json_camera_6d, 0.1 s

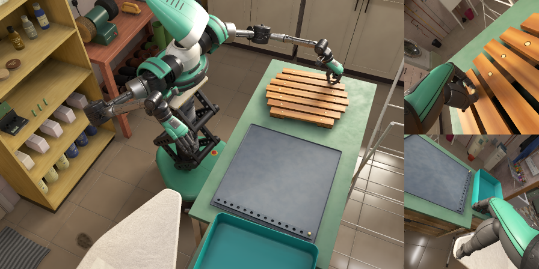R -80 30 1509, 6 63 77, 80 44 -42, 96, tips 15 -12 123, 21 106 124, 4 106 125, -12 107 122, -28 104 102. L 698 -282 1993, 3 62 78, -90 -32 29, 1, tips 14 -35 124, 16 -58 125, 6 -44 70, -10 -41 62, -22 -39 57. Base. Camera 1449, -6 -63 -77
{"right": {"position": [-0.080, 0.030, 1.509], "rotation": [0.602, -0.639, 0.478, 0.796, 0.437, -0.418], "gripper": 0.096, "thumb": [0.015, -0.012, 0.123], "index": [0.021, 0.106, 0.124], "middle": [0.004, 0.106, 0.125], "ring": [-0.012, 0.107, 0.122], "little": [-0.028, 0.104, 0.102]}, "left": {"position": [0.698, -0.282, 1.993], "rotation": [-0.433, 0.713, -0.551, -0.901, -0.324, 0.289], "gripper": 0.001, "thumb": [0.014, -0.035, 0.124], "index": [0.016, -0.058, 0.125], "middle": [0.006, -0.044, 0.070], "ring": [-0.010, -0.041, 0.062], "little": [-0.022, -0.039, 0.057]}, "base": [0.000, 0.000, 0.000]}

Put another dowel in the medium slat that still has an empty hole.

{"right": {"position": [-0.080, 0.029, 1.509], "rotation": [0.602, -0.639, 0.478, 0.796, 0.437, -0.418], "gripper": 0.096, "thumb": [0.015, -0.012, 0.123], "index": [0.021, 0.106, 0.124], "middle": [0.004, 0.106, 0.125], "ring": [-0.013, 0.107, 0.122], "little": [-0.028, 0.104, 0.102]}, "left": {"position": [0.698, -0.282, 1.993], "rotation": [-0.433, 0.713, -0.551, -0.901, -0.325, 0.288], "gripper": 0.001, "thumb": [0.014, -0.034, 0.124], "index": [0.016, -0.059, 0.125], "middle": [0.006, -0.044, 0.070], "ring": [-0.010, -0.041, 0.063], "little": [-0.021, -0.039, 0.057]}, "base": [0.000, 0.000, 0.000]}
